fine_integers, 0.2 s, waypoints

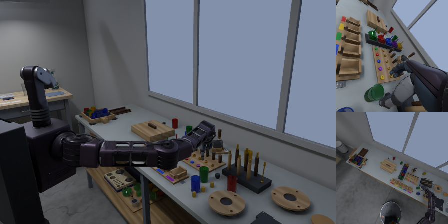R 598 -396 155, 0 1 -100, 91 42 0, 59, tips 12 3 105, 20 75 105, 5 75 105, -8 34 56, -18 33 50. Base. Camera -389 -856 732, 79 53 -31, 55 -83 -2
59763,-39551,15478,-16939,-26449,-87,5866,1223,345,10452,1988,7454,10520,511,7489,10540,-836,3360,5551,-1772,3253,4997,0,0,0

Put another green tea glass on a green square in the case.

59839,-39523,15439,-16935,-26442,-58,5904,1228,355,10455,1983,7520,10512,504,7549,10567,-845,3376,5494,-1751,3257,4987,-510,-632,-81
